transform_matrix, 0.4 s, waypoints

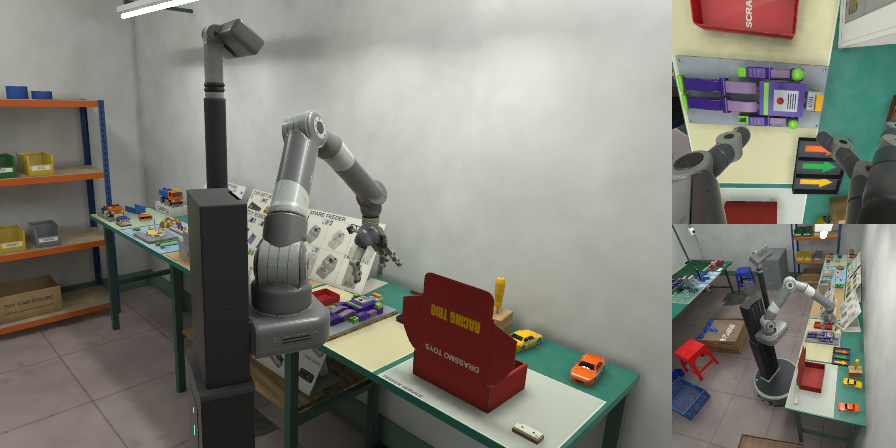R 494 361 968, 3 3 -100, 94 33 4, 90, tips 0 -58 176, 30 125 157, 0 55 178, -30 125 157. Base. Camera -301 -1116 1558, 40 89 -24, 91 -40 3
matrix: -0.331 0.943 0.031 0.494 0.944 0.330 0.026 0.361 0.014 0.038 -0.999 0.968; gripper: 0.090; thumb: 0.000 -0.058 0.176; index: 0.030 0.125 0.157; middle: 0.000 0.055 0.178; ring: -0.030 0.125 0.157
base: 0.000 0.000 0.000

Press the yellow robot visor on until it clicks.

matrix: -0.331 0.943 0.026 0.494 0.944 0.330 0.019 0.360 0.010 0.031 -0.999 0.968; thumb: 0.000 -0.057 0.176; index: 0.030 0.124 0.157; ring: -0.030 0.124 0.157
